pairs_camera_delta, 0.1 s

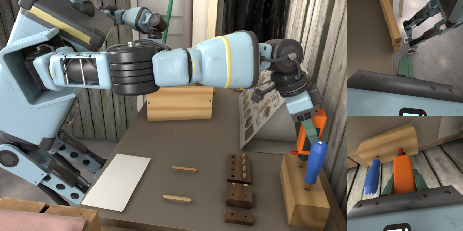R 326 43 691, 48 82 30, 25 -46 85, 42. L -123 -241 1380, -24 96 -12, -92 -18 36, 0. Base. Camera 551, 0 -89 -46

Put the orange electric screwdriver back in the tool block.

R: position x=-1 y=+0 z=-1 rotation rx=-0.5 ry=+0.2 rz=-0.4 grip=+26 | L: position x=+12 y=+0 z=+2 rotation rx=-0.2 ry=+9.0 rz=-1.5 | base forward=+0 left=+0 turn_left=+0.0
